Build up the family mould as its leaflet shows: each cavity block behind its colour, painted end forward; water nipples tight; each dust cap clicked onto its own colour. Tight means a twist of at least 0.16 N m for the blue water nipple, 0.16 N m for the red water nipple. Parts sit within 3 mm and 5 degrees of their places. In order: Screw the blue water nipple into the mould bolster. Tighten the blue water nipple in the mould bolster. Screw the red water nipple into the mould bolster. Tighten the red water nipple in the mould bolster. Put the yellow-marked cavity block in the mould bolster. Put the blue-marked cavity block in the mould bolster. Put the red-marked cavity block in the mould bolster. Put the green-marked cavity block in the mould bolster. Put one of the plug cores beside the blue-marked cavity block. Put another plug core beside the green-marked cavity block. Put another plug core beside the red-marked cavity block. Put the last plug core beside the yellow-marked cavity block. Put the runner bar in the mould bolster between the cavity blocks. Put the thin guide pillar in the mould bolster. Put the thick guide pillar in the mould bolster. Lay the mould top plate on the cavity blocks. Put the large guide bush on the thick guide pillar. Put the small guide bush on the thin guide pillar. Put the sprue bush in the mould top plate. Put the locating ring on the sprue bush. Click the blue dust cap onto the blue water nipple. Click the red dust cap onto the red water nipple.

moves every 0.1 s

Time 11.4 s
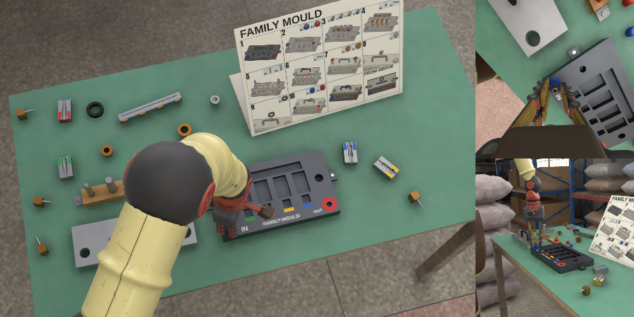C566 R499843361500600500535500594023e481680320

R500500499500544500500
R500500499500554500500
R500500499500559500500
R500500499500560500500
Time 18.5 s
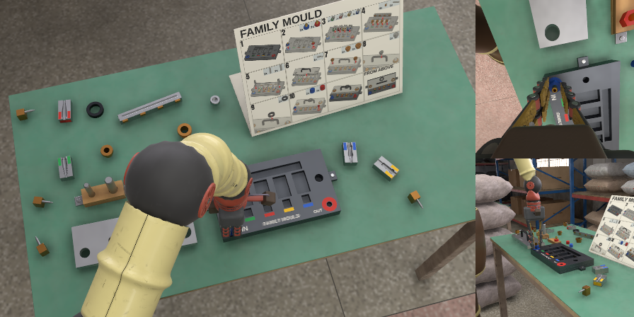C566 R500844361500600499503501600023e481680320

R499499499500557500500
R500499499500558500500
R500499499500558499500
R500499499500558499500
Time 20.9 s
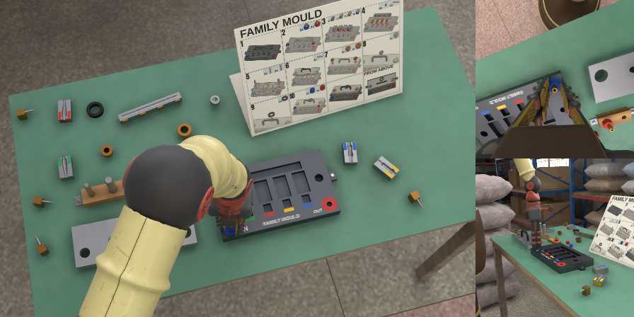C566 R500844361500600500400500506023e480681319

hold
R500499498500500500500
hold
hold
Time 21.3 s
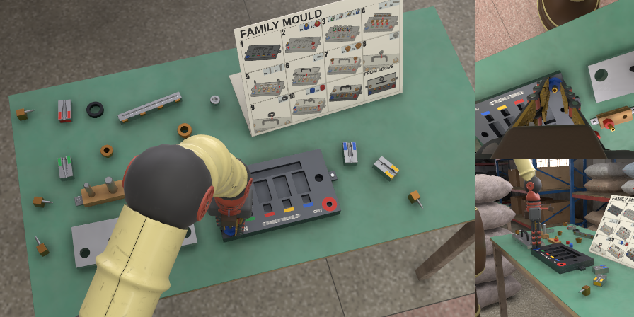C566 R500844361500600500400500507023e480681319

hold
R500499498500500500511
hold
hold
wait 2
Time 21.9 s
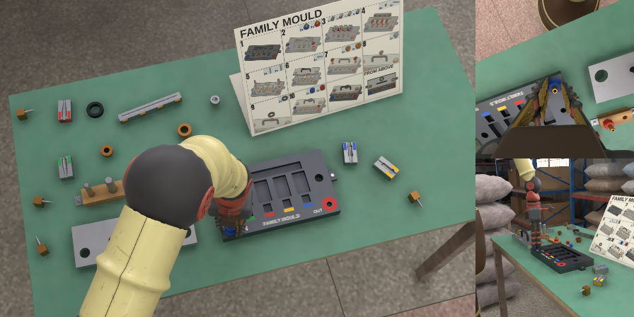C566 R500844361500600500400500507027e480681319

hold
R499498499500492499500
R499498499500479499500
R500498499500465500500
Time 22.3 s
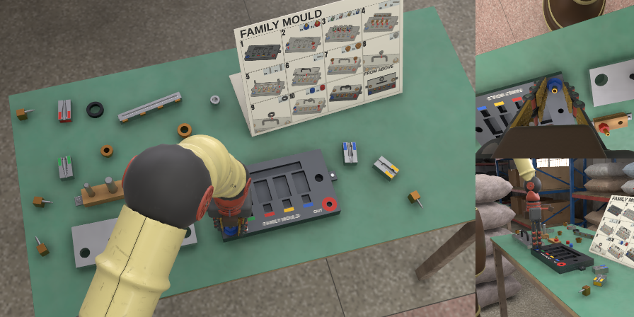C566 R499844361501600500400501493034e480681319

R500498499500452500500
R500498499500445500500
R500498499500443500500
R500498499500442500500
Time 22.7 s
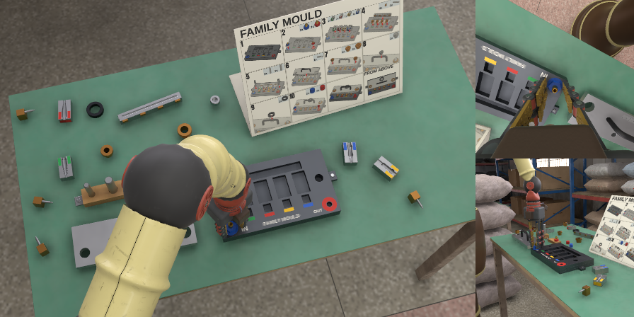C566 R500844361501600500434501425034e480681319

R500498498499442500500
R500498499499442500500
R500499499500443500500
R500499499500443500500
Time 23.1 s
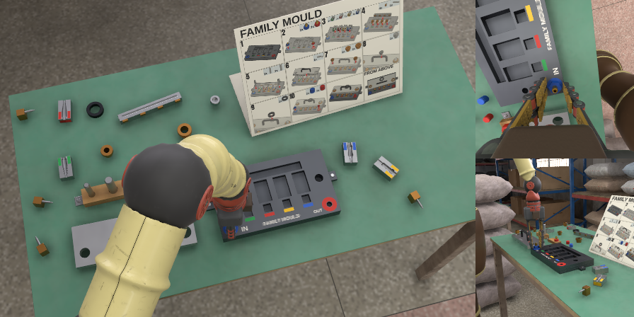C566 R500844361501600500514500401034e480681319

R500498498499442500500
R500498499499442500500
R500498499500442501500
R500498499500443501500
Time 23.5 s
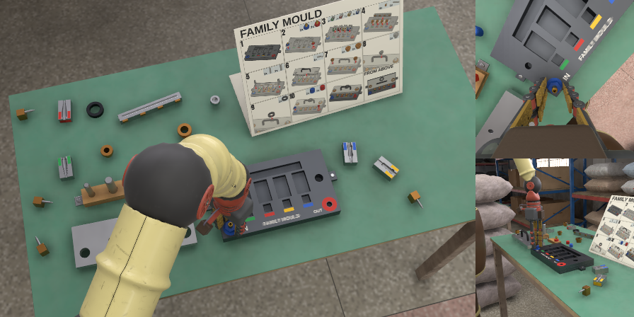C566 R500844361501600500579499438034e480680319

R500498499500443500500
R499499499500442500500
R499499499500442500500
R500498499500442500500
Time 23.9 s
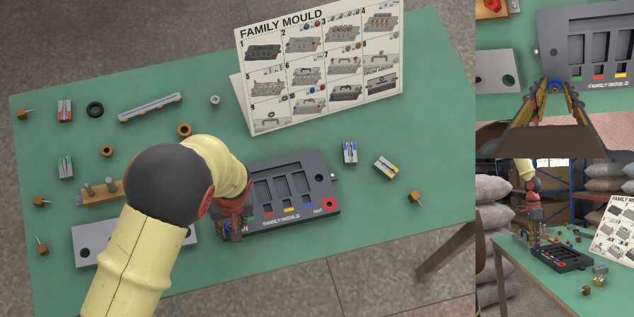C566 R499844361500600500598500520034e481681320

R500498499500442500500
R500498499500443500500
R500499499500443500500
R500498499500442500500
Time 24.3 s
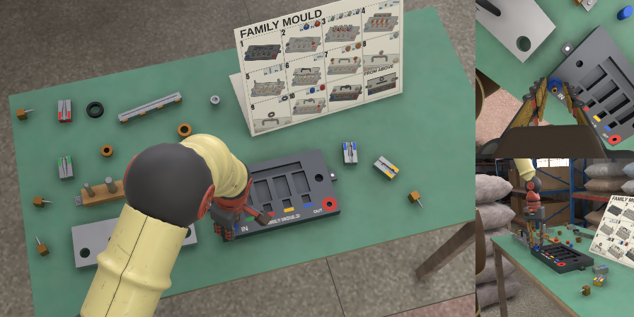C566 R500844361500600499539500592034e481681320

R500498499500442500500
R499498499500449500500
R499499498500460500500
R500499498500474500480
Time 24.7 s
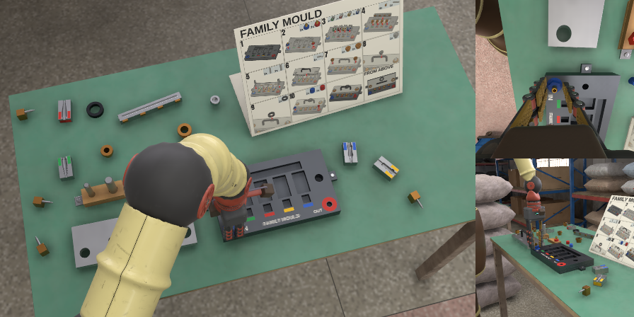C566 R499844361501600499466501594034e480681320

R500498499500488500500
R500498499
hold
hold
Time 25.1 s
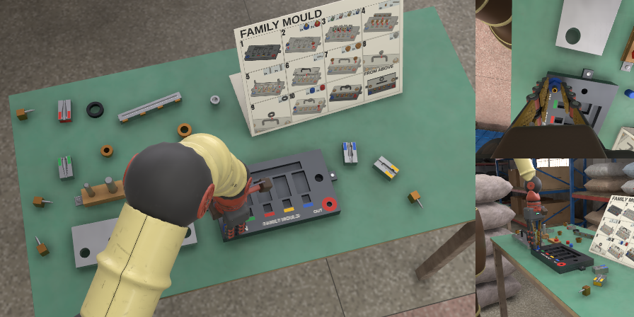C566 R500844361501600499456501590024e480681320

hold
hold
hold
R500498499501508500500
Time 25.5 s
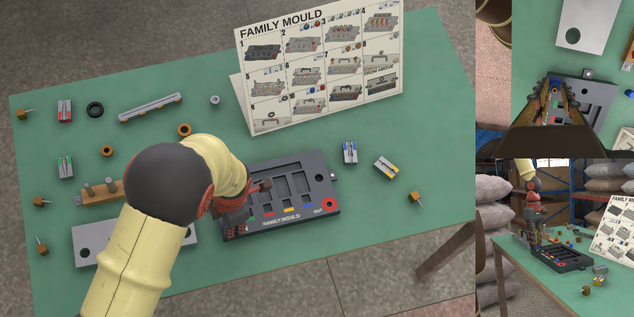C566 R500844361501600499456501590023e480681320

R500498499501521500500
R500498499500535500500
R500499499501548500500
R500499499501555500500
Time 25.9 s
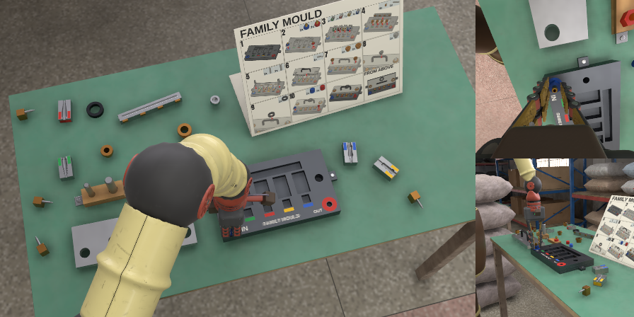C566 R500844361500600500504500600023e480681320

R500499499500557500500
R500499499501557500500
R500499499501558499500
R500499499500558499500
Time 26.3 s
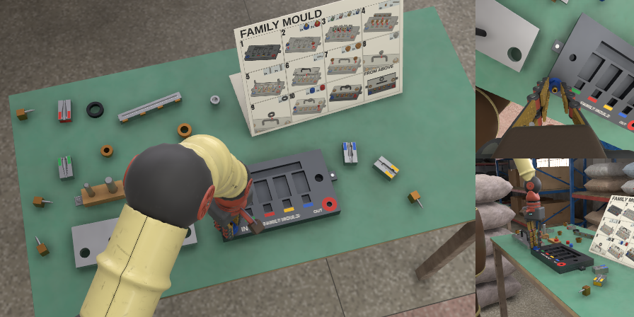C566 R500844361500600500578500562023e480681320

R500499499501558500500
R500499499501558500500
R500499499501558499500
R500499499501557499500
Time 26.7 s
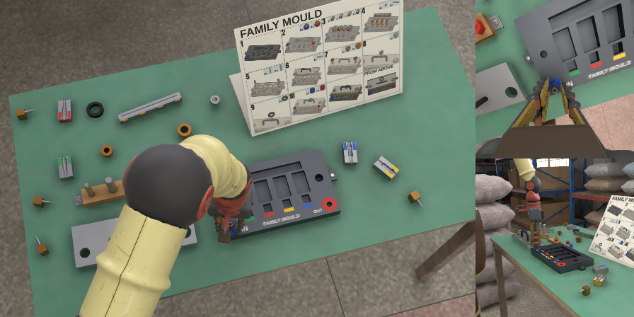C566 R499844361500600500598500481023e480681319

R500499499500557500500
R500499499500558500500
R500499499501558499500
R500499499501558499500
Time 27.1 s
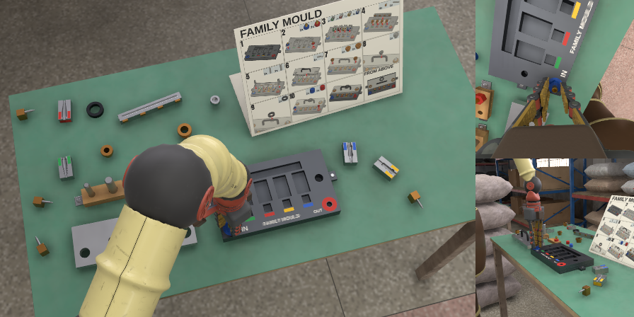C566 R499844361500600500558500418023e480681319

R500499499500558499500
R500499499500557499500
R500499499501557499500
R500499499501558499500
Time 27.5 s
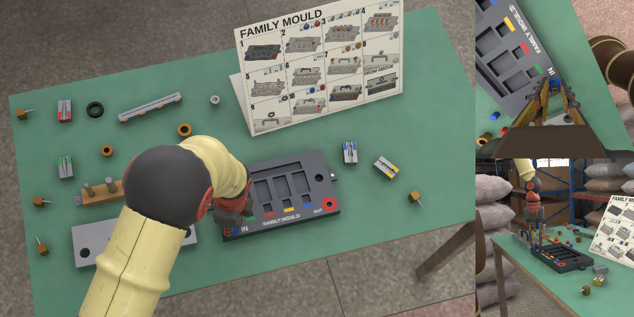C566 R499844361500600500465500406023e480681319

R500499499500558499500
R500499499500557499500
R500499498501557499500
R500499498501552499500
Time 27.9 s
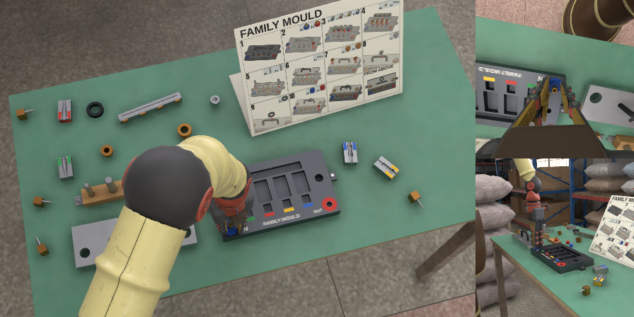C566 R499844361500600500406500465023e480681319

R500499498500541499500
R500499499500526499500
R500499499500511499500
hold
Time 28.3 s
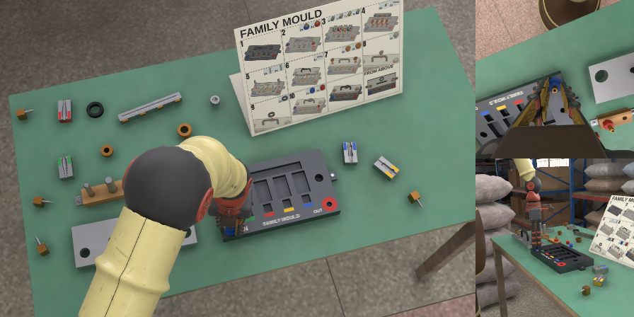C566 R500844361500600499400500507023e480681319

Re504496509
Re504496509
hold
hold
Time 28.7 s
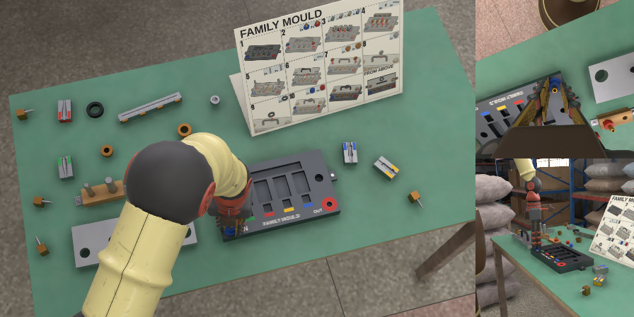C566 R500844361500600499400500507023e481681320

hold
R500498498500500499511
hold
hold
hold
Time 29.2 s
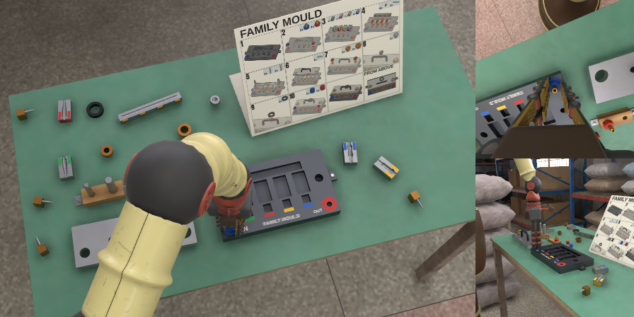C566 R500844361500600499400500507023e481680320

hold
hold
hold
hold
